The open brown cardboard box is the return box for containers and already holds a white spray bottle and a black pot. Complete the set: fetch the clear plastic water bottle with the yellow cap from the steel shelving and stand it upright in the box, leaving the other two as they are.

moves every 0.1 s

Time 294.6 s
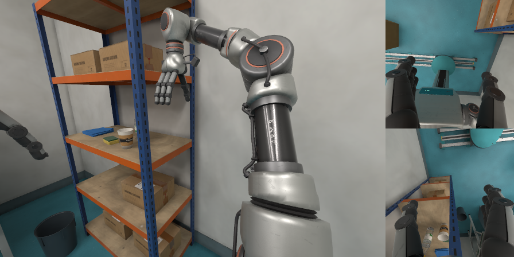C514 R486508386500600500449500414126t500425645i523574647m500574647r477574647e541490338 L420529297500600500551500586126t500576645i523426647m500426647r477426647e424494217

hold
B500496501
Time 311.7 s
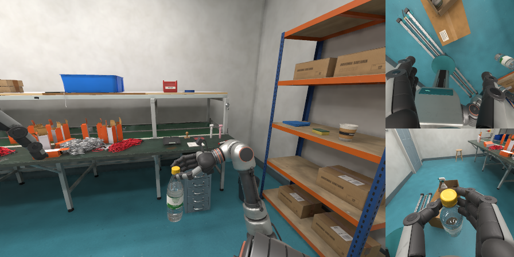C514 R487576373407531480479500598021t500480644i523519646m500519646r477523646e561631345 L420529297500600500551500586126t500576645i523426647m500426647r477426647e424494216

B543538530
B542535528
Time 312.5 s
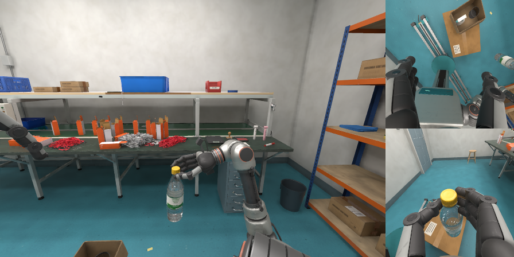C514 R487576373407531480479500598021t500480644i523519646m500519646r477523646e561631344 L420529297500600500551500586126t500576645i523426647m500426647r477426647e424494216

B526517517
B523514515
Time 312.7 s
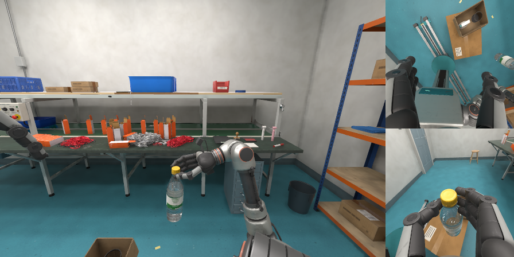C514 R487576373407531480479500598021t500480644i523519646m500519646r477523646e562631345 L420529297500600500551500586126t500576645i523426647m500426647r477426647e424494217

B520512513
B518510511
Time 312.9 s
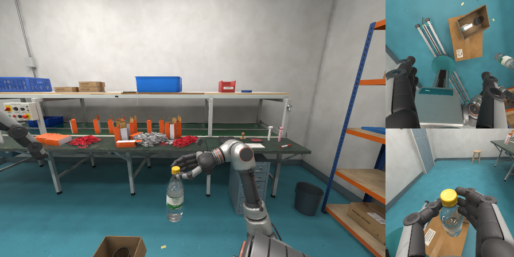C514 R487576373407531480479500598021t500480644i523519646m500519646r477523646e561631345 L420529297500600500551500586126t500576645i523426647m500426647r477426647e424494216

B515508510
B511507508
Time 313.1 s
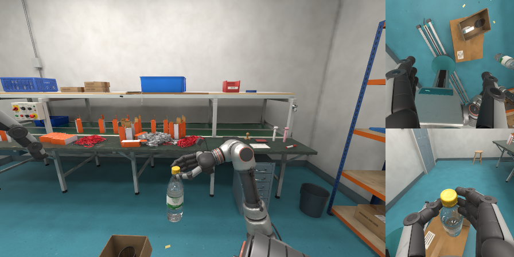C514 R487576373407531480479500598021t500480644i523519646m500519646r477523646e561631345 L420529297500600500551500586126t500576645i523426647m500426647r477426647e424494216

B508505505
B505502503
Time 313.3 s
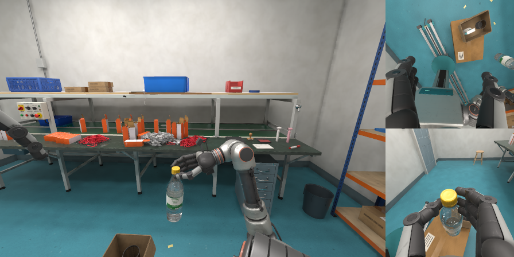C514 R487576373407531480479500598021t500480644i523519646m500519646r477523646e561631345 L420529297500600500551500586126t500576645i523426647m500426647r477426647e424494217

hold
hold
